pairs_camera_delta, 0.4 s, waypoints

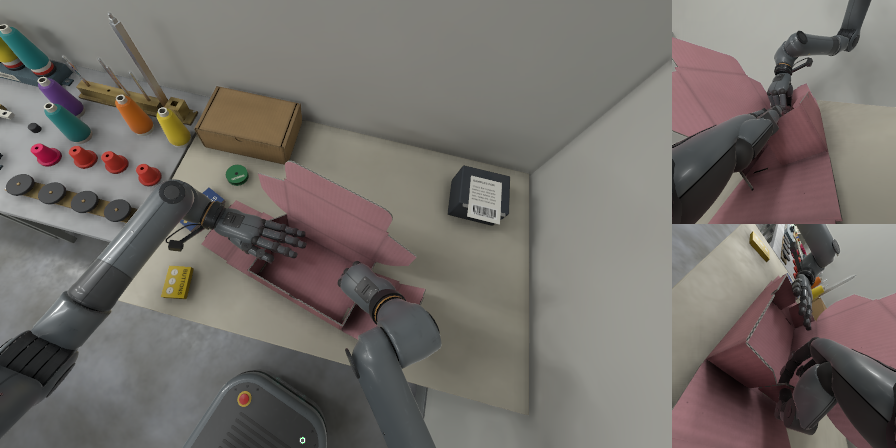R 55 133 656, 18 11 98, -76 -62 21, 0, tips 17 36 107, 24 50 109, 6 45 63, -14 43 57. L -161 72 711, 43 59 68, -87 7 48, 27, tips 55 -104 74, 33 -143 96, 6 -153 101, -22 -144 98. Base. Camera 695, 5 -38 -92

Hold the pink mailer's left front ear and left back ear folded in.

R: position x=+2 y=+0 z=+4 rotation rx=-0.5 ry=+0.2 rz=+0.0 thumb thumb_x=+0 thumb_y=-2 thumb_z=+0 index index_x=+0 index_y=+2 index_z=+0 middle middle_x=+0 middle_y=+0 middle_z=+1 ring ring_x=+0 ring_y=+0 ring_z=+0 | L: position x=-2 y=+8 z=+12 rotation rx=+0.6 ry=-0.3 rz=+0.2 grip=+2 thumb thumb_x=+4 thumb_y=+2 thumb_z=+2 index index_x=+0 index_y=+1 index_z=+1 middle middle_x=+0 middle_y=+0 middle_z=-1 ring ring_x=-1 ring_y=-6 ring_z=-10 | base forward=+0 left=+0 turn_left=+0.0
